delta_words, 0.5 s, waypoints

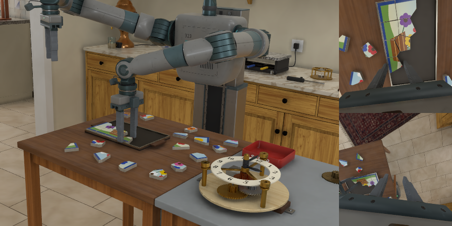R -454 324 1767, 0 100 0, -51 0 86, 53. L -137 579 1578, 0 100 0, 61 0 79, 58. Base. Camera 607, 1 29 96, 100 -4 0

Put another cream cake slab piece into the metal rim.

R right 0 L right 8 up 15 near 1 ccw 2 close 4 B500500500
